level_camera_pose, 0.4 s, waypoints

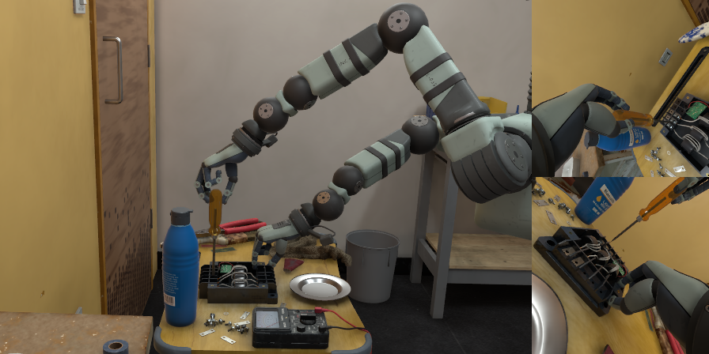R 7 535 1243, -31 95 -3, -94 -31 -14, 7, tips 13 25 104, 13 51 106, 6 38 53, -9 36 46. L -88 358 1168, -5 98 -17, 99 3 -10, 16, tips 12 -25 104, 19 -51 105, 4 -56 105, -9 -36 47. Camera 566, 1 26 97, 100 -3 0
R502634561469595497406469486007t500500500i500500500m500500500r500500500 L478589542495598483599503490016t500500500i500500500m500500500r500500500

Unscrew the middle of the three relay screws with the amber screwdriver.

R502635561469595497406469486000t503520493i505475488 L478590541484599495551504414002t500483494i500503499m500514494
